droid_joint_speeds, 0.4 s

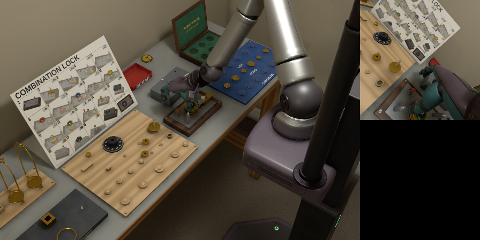R joints 35 51 29 120 8 -25 -42, 515 -22 77, 7 -3 -100, 98 17 6, 90, tips 15 -5 124, 23 100 126, 6 101 125, -10 40 66, -22 39 59. Torso joints 791. Base. Camera -231 985 1272, 41 -57 -71, -81 -59 0

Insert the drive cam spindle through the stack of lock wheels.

[-0.20, -0.18, -0.02, 0.00, 0.32, 0.11, -0.02, 0.39, 0.000, 0.026, 0.001, 0.000, -0.026, 0.000, 0.000, -0.023, 0.000, 0.000, 0.000, 0.000, 0.000, 0.000, 0.000, 0.001, 0.000, 0.000, 0.000]
